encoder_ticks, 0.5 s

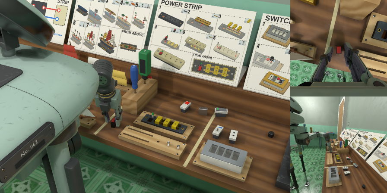R joints -76 94 77 143 92 92 -79, 574 32 40, 25 5 -97, 21 -98 0, 34. Torso joints 588. Base. Camera -268 -514 795, 75 36 -55, 43 -90 -1
1187,3119,2922,3675,3091,3094,1146,34,588,0,0,2048

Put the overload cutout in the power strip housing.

1187,3119,2922,3675,3091,3094,1146,0,588,0,0,2048
